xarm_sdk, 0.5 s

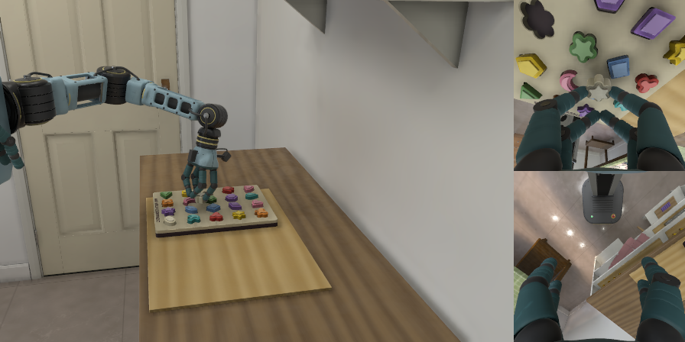R 283 -37 1220, 0 0 -100, 0 100 0, 112, tips 19 -66 131, 19 66 131, -19 66 131, -19 -66 131. L 324 521 978, -8 -27 -96, 95 -32 1, 26, tips 19 20 131, 19 -22 131, -19 -6 127, -19 8 128. Base. Camera 1051 -463 1513, -45 82 -36, 87 48 2
right.set_servo_cartesian([282.7, -37.3, 1220.5, -179.9, -0.1, 180.0])
right.set_gripper_position(850)
right.move_thumb(18.6, -65.8, 131.2)
right.move_index(18.6, 65.7, 131.2)
right.move_middle(-18.6, 65.7, 131.2)
right.move_ring(-18.6, -65.7, 131.2)
left.set_servo_cartesian([324.2, 521.0, 977.8, 179.5, 16.5, 71.0])
left.set_gripper_position(194)
left.move_thumb(18.6, 19.7, 131.0)
left.move_index(18.6, -22.1, 131.3)
left.move_middle(-18.6, -5.9, 127.3)
left.move_ring(-18.6, 8.1, 127.6)
base.move(0.0, 0.0, 0.0)

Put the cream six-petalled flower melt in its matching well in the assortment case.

right.set_servo_cartesian([282.6, -37.2, 1220.4, -179.9, -0.1, 180.0])
left.set_servo_cartesian([278.0, 614.1, 969.4, 180.2, 16.1, 53.9])
left.set_gripper_position(83)
left.move_thumb(18.6, 10.9, 128.9)
left.move_index(18.6, -6.2, 126.4)
left.move_middle(-18.6, -4.3, 126.7)
left.move_ring(-18.6, 7.2, 127.2)
base.move(-0.1, 0.1, 0.0)
